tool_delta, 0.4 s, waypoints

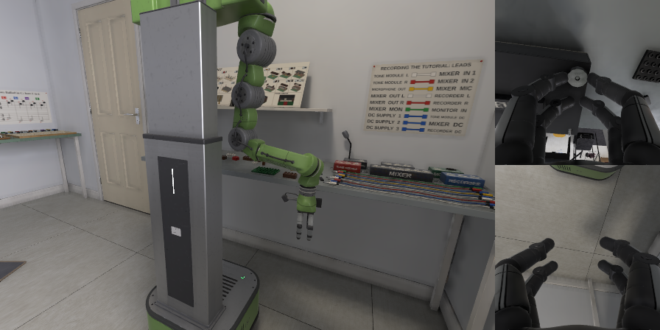R 223 447 781, 0 100 0, 23 0 97, 60, tips 18 -38 147, 18 38 147, -18 38 147, -18 -38 147. L -358 240 1540, -3 100 -7, 93 0 -36, 23, tips 18 19 147, 18 -20 147, -18 -11 144, -18 11 145. Base. Camera 1107, 1 24 97, 100 -2 0

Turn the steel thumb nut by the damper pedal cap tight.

R500500500t500500500i500500500m500500500r500500500 L504510500495500432509t500506500i500494500m500493501r500507500 B500500500
